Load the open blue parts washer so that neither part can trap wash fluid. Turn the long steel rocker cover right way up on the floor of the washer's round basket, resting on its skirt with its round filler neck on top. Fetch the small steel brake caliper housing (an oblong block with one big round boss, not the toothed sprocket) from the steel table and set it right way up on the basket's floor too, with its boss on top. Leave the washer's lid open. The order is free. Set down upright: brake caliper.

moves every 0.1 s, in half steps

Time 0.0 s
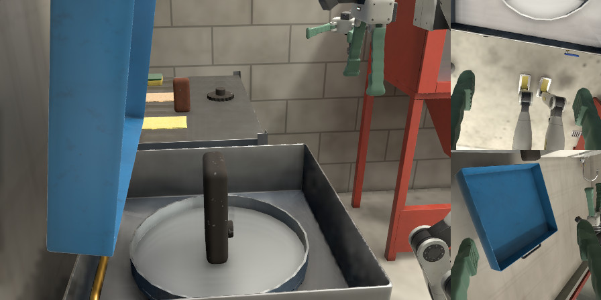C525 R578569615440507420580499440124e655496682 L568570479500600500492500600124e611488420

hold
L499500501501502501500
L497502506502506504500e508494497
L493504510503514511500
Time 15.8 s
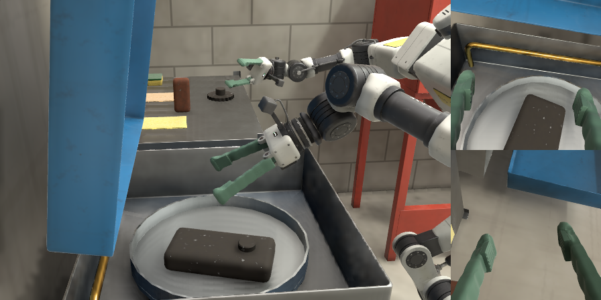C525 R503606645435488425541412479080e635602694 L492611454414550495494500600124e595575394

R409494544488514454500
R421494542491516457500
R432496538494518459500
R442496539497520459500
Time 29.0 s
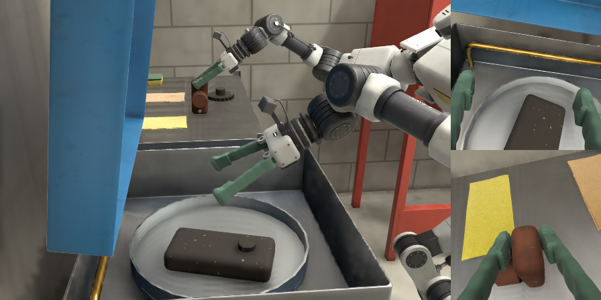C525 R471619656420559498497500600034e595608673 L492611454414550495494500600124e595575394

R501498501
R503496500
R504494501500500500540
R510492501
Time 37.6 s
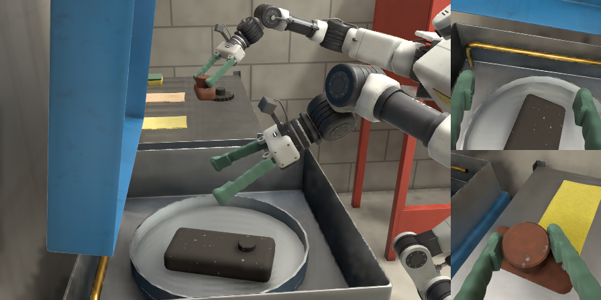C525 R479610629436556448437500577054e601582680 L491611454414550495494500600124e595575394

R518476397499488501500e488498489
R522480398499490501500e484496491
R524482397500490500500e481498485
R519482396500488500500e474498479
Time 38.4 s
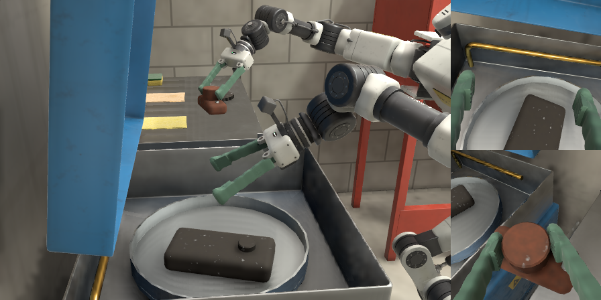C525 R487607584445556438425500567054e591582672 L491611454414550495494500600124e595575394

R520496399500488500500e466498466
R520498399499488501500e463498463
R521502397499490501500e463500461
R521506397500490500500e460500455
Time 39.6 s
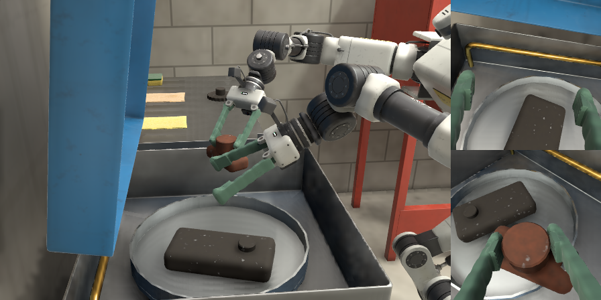C525 R497623519460562432414499551054e567583637 L492611454414550495494500600124e595575394

R516556426506500497500e476520437
R513560436506500497500e482522446
R512564449e485526451
R510556463504500498500e491526465
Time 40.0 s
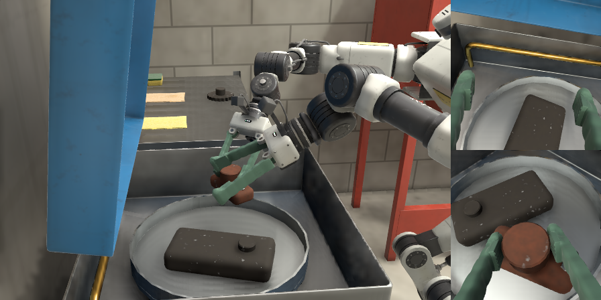C525 R500638504461565435414499550054e563589624 L491611454414550495494500600124e595575394

R507550474e493522472
R505534486501500499500e495516482
R504518493501500499500e498508490
Re500500497
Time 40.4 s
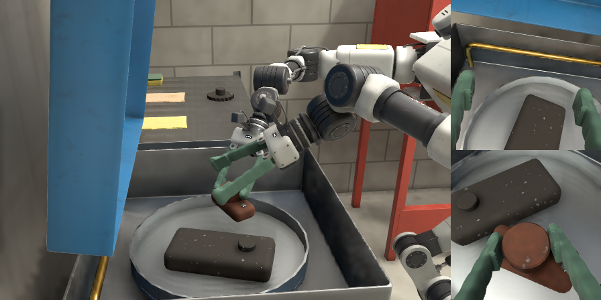C525 R500646501462567436414499550054e562593619 L491611454414550495494500600124e595575394

hold
R503492503
hold
R503494503
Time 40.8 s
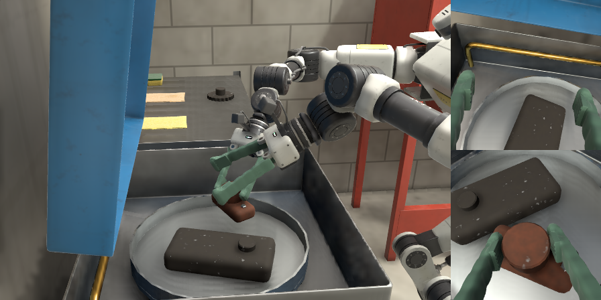C525 R500646501462567436414499551054e562593619 L491611454414550495494500600124e595575394

R504504501
R504518501
R504534501
R503540503e501524501
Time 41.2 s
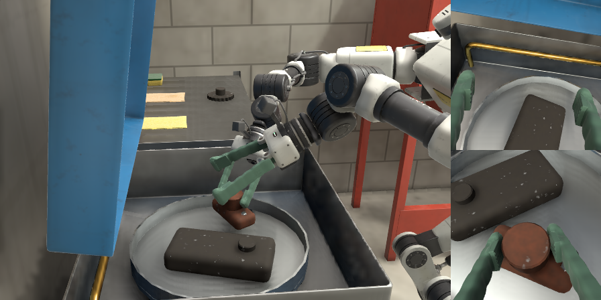C525 R501653501462567436414499550054e562597619 L491611454414550495494500600124e595575394

R503534503e501518501
R504522501e501512501
R504512501e500508500
R503504503e500504500
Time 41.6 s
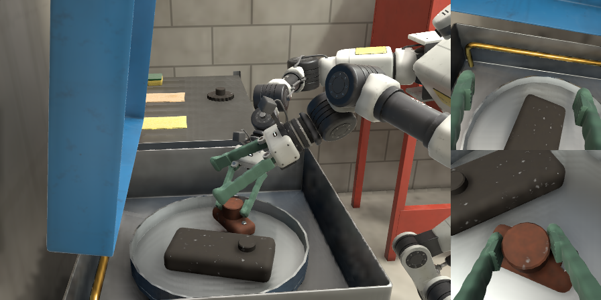C525 R501658501462566436414499551054e562600619 L492611454414550495494500600124e595575394

R501502501e500502500
Re500500500
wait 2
R501494501500500500500
hold
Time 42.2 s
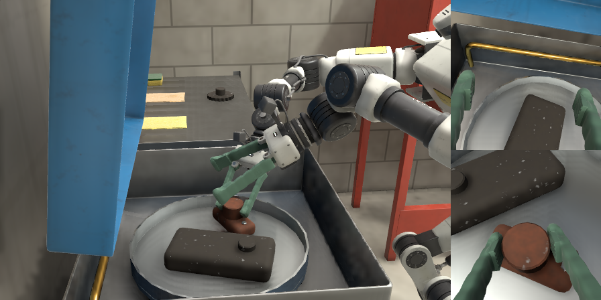C525 R501658501461567436414499551054e562600619 L492611454414550495494500600124e595575394

hold
hold
R501494501
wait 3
R501494501500500500518
R500498500
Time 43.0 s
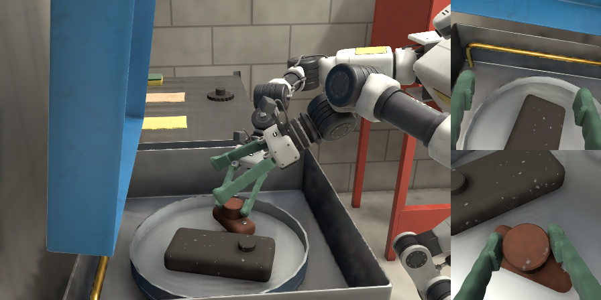C525 R501657501461566436414498551060e562600619 L492611454414550495494500600124e595575394

R501502501
hold
R501504501500500500513
R501500501
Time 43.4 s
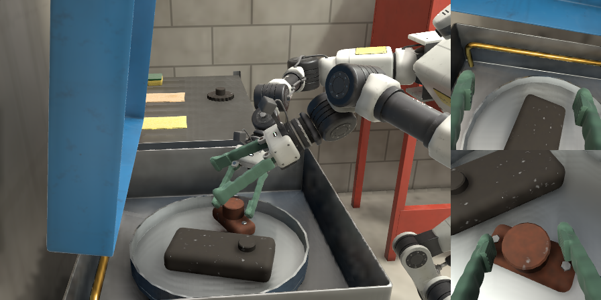C525 R501658501461566436414498551085e562600619 L492611454414550495494500600124e595575394

R501494501500500497500
R503478508500502497500
R505458515
R507438522500504500500
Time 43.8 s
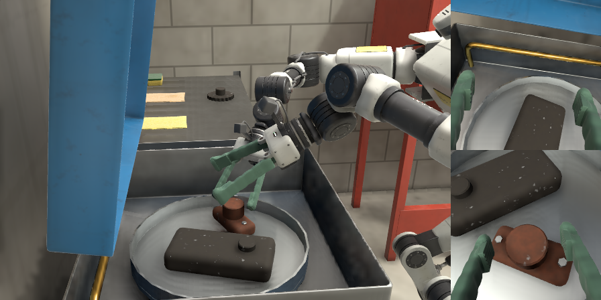C525 R502651504461567436414500552085e562598621 L492611454414550495494500600124e595575394

R507422525500506500500e502452521
R506418529500508500500e504446522
R504418534500510500500
R504420537501510499500
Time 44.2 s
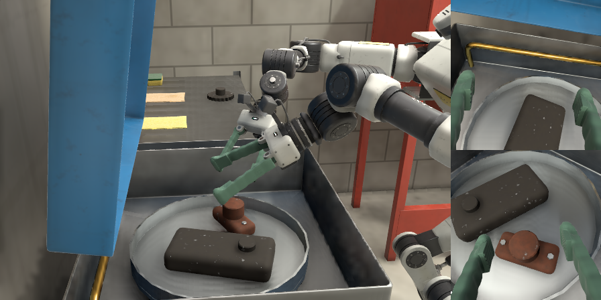C525 R503634510457566439418499557085e563588626 L492611454414550495494500600124e595575394

R503420538501512499500
R502422537500512500500
R500430535500510500500e511454518
R499446531500506500500e511458515
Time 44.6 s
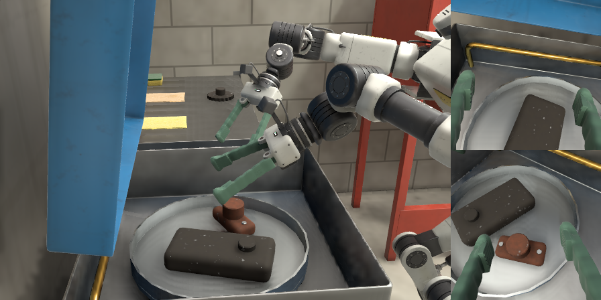C525 R503617518452566442423500564085e565578631 L492611454414550495494500600124e595575394

R499464518500504500500e508472510
R499482510e503488503
Re501494501
hold
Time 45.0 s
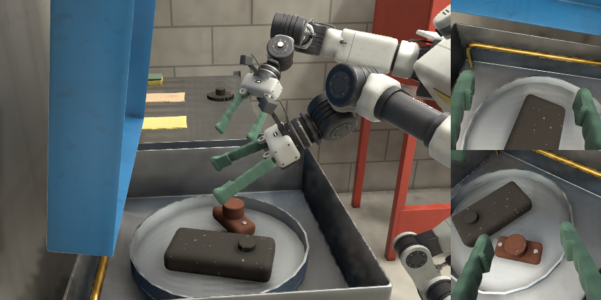C525 R503614520451566443424500565085e566575632 L492611454414550495494500600124e595575394

hold
hold
hold
hold
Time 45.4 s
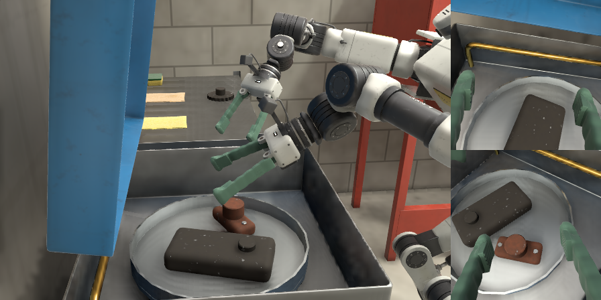C525 R503614520451566443424500565085e566574632 L492611454414550495494500600124e595575394

hold
hold
hold
hold
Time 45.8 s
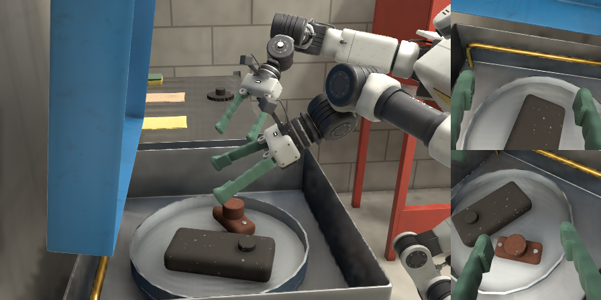C525 R503614520451566443424500565085e566574632 L492611454414550495494500600124e595575394

done
